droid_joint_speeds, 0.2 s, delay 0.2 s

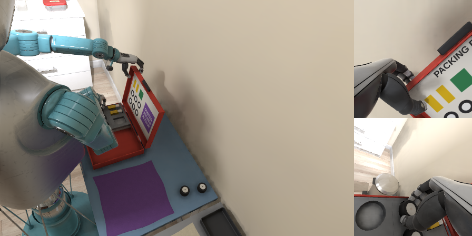R joints 25 -1 -49 78 -9 -65 45, 464 17 50, 0 0 -100, 99 14 0, 35, tips 16 21 124, 21 71 125, 4 71 125. L joints 76 1 -84 61 47 -35 32, 602 -125 265, 23 -21 -95, -71 64 -31, 50, tips 15 -14 124, 21 -79 125, 4 -80 125. Torso joints 412. Base. Camera -271 -560 986, 68 13 -72, 34 -93 16

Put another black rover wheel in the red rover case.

[-0.01, 0.01, 0.00, 0.02, 0.00, -0.01, 0.00, 0.60, -0.001, -0.022, 0.001, 0.000, 0.015, 0.001, -0.002, 0.019, 0.001, 0.00, 0.00, 0.00, 0.01, -0.01, -0.01, 0.01, 0.47, 0.000, 0.000, 0.000, 0.000, 0.000, 0.000, 0.000, 0.000, 0.000, 0.000, 0.000, 0.000, 0.00]
